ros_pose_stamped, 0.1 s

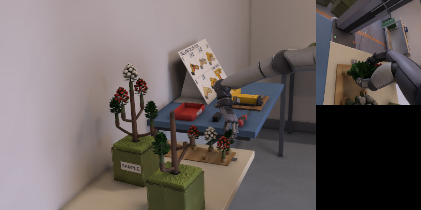R 435 -391 83, 17 14 -98, -62 79 0, 34, tips 13 15 104, 20 63 105, 6 62 104, -8 34 50. Base. Camera 216 1068 705, 31 -90 -31, -95 -31 -6
pose: {position: {x: 0.4353, y: -0.3913, z: 0.0834}, orientation: {x: -0.325, y: 0.939, z: 0.037, w: 0.105}}
gripper: {position: 0.0344}
thumb: {thumb_x: 0.0126, thumb_y: 0.0153, thumb_z: 0.1039}
index: {index_x: 0.0195, index_y: 0.0629, index_z: 0.1051}
middle: {middle_x: 0.0057, middle_y: 0.0618, middle_z: 0.1043}
ring: {ring_x: -0.0082, ring_y: 0.0340, ring_z: 0.0502}
base: {forward: 0.0000, left: 0.0000, turn_left: 0.000}

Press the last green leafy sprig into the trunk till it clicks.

pose: {position: {x: 0.4357, y: -0.3908, z: 0.1015}, orientation: {x: -0.324, y: 0.940, z: 0.037, w: 0.105}}
gripper: {position: 0.0190}
thumb: {thumb_x: 0.0146, thumb_y: 0.0361, thumb_z: 0.0989}
index: {index_x: 0.0186, index_y: 0.0523, index_z: 0.1032}
middle: {middle_x: 0.0053, middle_y: 0.0531, middle_z: 0.1017}
ring: {ring_x: -0.0082, ring_y: 0.0340, ring_z: 0.0491}
base: {forward: 0.0002, left: 0.0000, turn_left: 0.000}
